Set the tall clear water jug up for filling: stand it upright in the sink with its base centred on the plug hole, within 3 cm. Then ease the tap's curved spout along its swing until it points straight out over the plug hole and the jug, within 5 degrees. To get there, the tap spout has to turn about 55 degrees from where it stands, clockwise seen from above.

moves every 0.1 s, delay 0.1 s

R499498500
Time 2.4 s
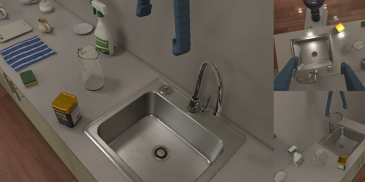C547 R517607408501600500455500589190e434491339

R496500502500501500500
R492503506500503500495
R484507513500505500500
R475512520500508500491
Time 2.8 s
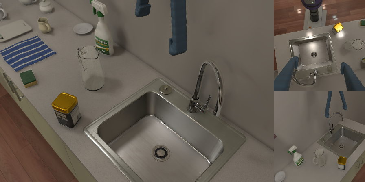C547 R515608410501600500458500591185e433491339

R468517525500512500500
R463519529500515500495
R462520531501517500500
R462521532501517500495
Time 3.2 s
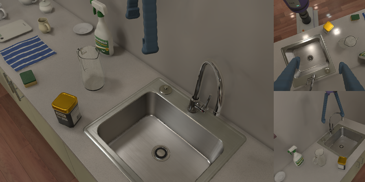C547 R501617421501600499476501597175e428491344

R462521531501518500500
R462520531501519501496
R462520531501517501500
R463520531502514501497
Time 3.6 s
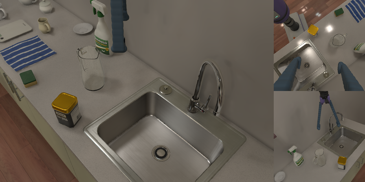C547 R484626435501600499504501600166e422491351

R462522531502514501500
R463523530501514501495
R464524530501515501500
R464525530502517500495
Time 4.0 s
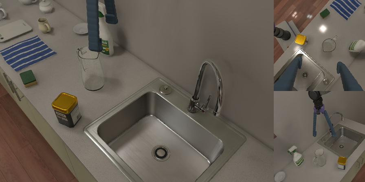C547 R468637449501600499525501597158e417494360

R466526527502518500500
R468527526502518501494
R474528523501518501500
R480528517501518501496
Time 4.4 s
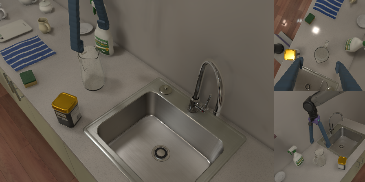C547 R454649460501600499551500586147e413499370

R485523511502516501500
R492518505502512501500
R497510502501507500500
hold
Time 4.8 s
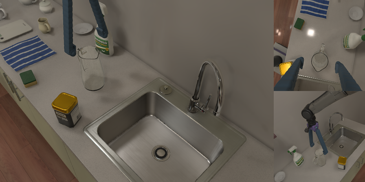C547 R449658465501600500567500574143e412503376

hold
hold
hold
hold
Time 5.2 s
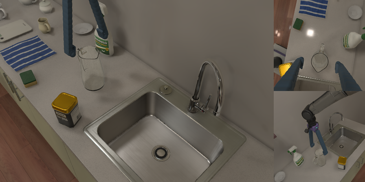C547 R448660465501600500569499573143e412504376

hold
R499498499
hold
R499498499
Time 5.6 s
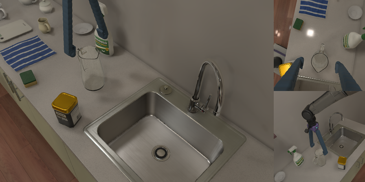C547 R448660465501600500569499573143e412503376

hold
hold
R499505501
R499514501500500500497
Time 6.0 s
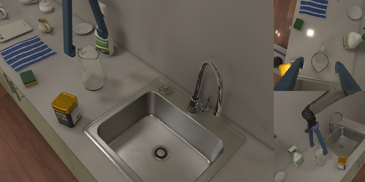C547 R448660465501600500569499573143e412503376

R498526502
R499533502501500500486
R499535501
R499532500501500500495
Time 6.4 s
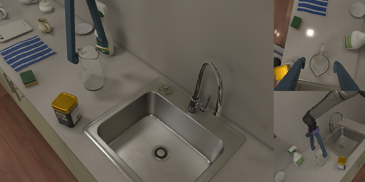C547 R448672466501600500569500573129e413507381

R499524500
R499517500
R499507499
R500501500
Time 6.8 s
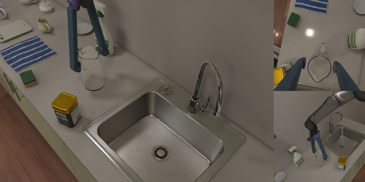C547 R448682466500600500569499573124e415512385

hold
R499499500500500500460
R499499499500500500460
R499498499500500500460
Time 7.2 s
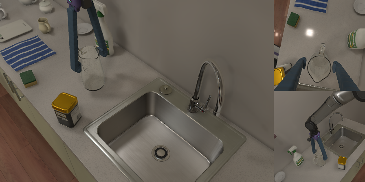C547 R448683466500600501569499573110e415512385

R499498499500500500460
R499498500500500500490
R499498500500500500490
R500498500500500500490
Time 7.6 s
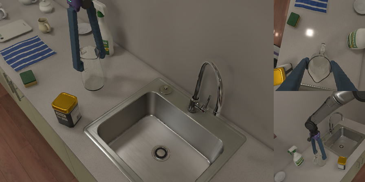C547 R448683466500600501569499573094e415512385

hold
hold
hold
hold
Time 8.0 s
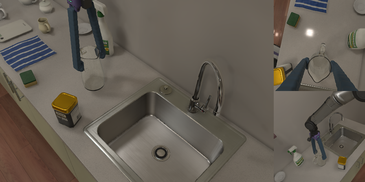C547 R448683466501600501568499573094e415512385

hold
R499498499
hold
hold
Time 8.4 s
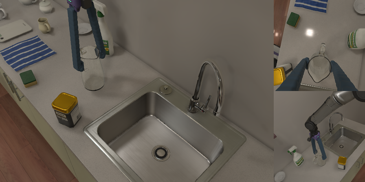C547 R448683466500600501568499573094e415512385

R500491499
R501482498
R505471495
R508463491
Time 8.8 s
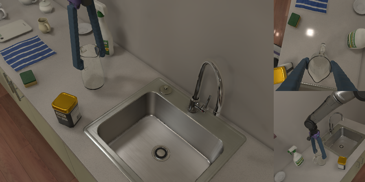C547 R449679465500600500568500573094e415511384

R509468490
R508479491
R505490495
R501494498
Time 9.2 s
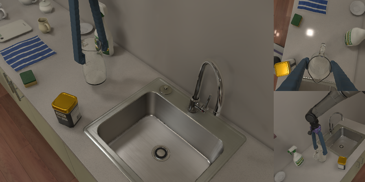C547 R452669462500600501569499573094e415506378

hold
hold
R503496494500499500500
R510496488500497500500
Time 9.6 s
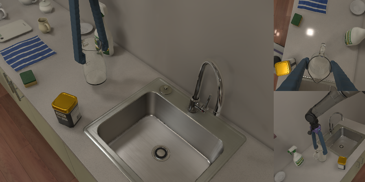C547 R453669461501600500568499573094e415506377

R518496480501493500500
R525495472501490500500
R531494465500488500500
R534495462499486500500
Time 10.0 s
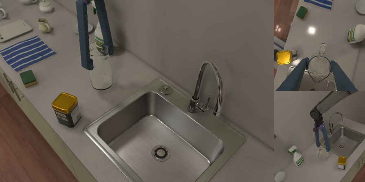C547 R462669452501600502559498581094e419503372

R536496461498484500500
R536496460499483500500
R535496460499482499500
R535496460499482499500
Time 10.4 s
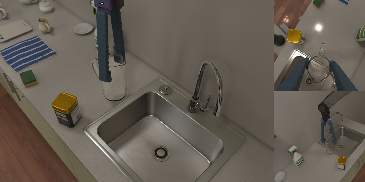C547 R476669438499600501541499591094e427500364

R534495461499482499500
R535496462499482499500
R534495462499481499500
R532496464499481500500
